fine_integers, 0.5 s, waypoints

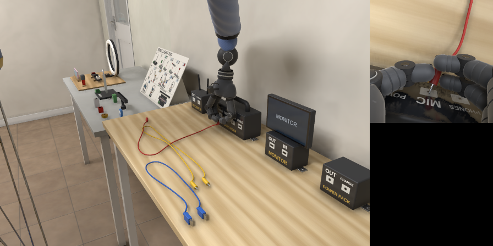R 736 -541 40, -14 6 -99, 42 91 -1, 2, tips 0 -7 156, 15 12 155, -15 22 161. Base. Camera -352 -1015 558, 79 46 -40, 48 -87 -5
73647,-54102,4018,-6354,-29188,-418,188,0,-743,15645,1517,1183,15492,-1517,2209,16120,0,0,0

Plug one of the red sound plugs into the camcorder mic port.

73927,-54433,4224,-6036,-29035,-540,3005,0,-3166,15820,1517,2046,16024,-1517,2044,16035,-5,5,1
